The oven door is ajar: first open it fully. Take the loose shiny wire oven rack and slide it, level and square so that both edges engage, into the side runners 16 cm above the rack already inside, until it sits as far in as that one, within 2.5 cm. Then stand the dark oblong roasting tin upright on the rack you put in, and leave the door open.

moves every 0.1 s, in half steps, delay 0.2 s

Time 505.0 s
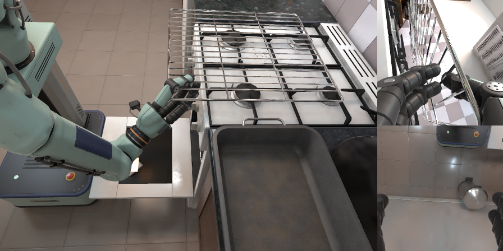C556 R282555269500600500600500504153t500408677i515590678m485590678e246475349 L503602354566462565474407473000t500513675i515492677m485491677e429546297

L492488500
hold
hold
L500496502506498491500
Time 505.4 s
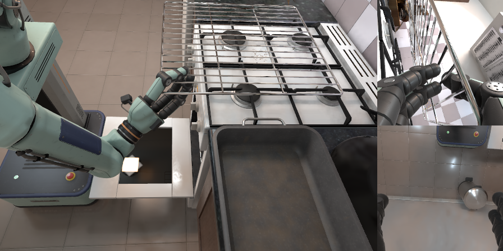C556 R282555269500600500600500504153t500408677i515590678m485590678e246475349 L500597354566462565474407473000t500513675i515492677m485491677e425540297

L496498501509498490500e505522495
L481504501509500488500
L461510501507500487500
L433518498503500486500
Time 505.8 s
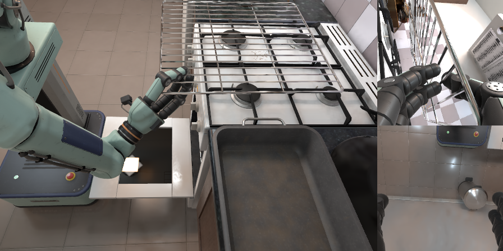C556 R282555269500600500600500504153t500408677i515590678m485590678e246475349 L499598354564460566472408472000t500513675i515492677m485491677e426541297

R498500500 L413524495503500486500
L404528497503500486500
L404528497501500486500
L404530497502500484500
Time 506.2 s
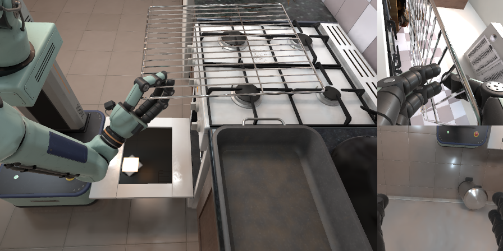C556 R282555269500600500600500504153t500408677i515590678m485590678e246475349 L485602353563458565467410473000t500513675i515492677m485491677e421546293

L404532497504500484500e468548478
L406534497506500485500e468554480
Re502500500 L408536498506498485500e462556480
L408538498506498483500e454560476
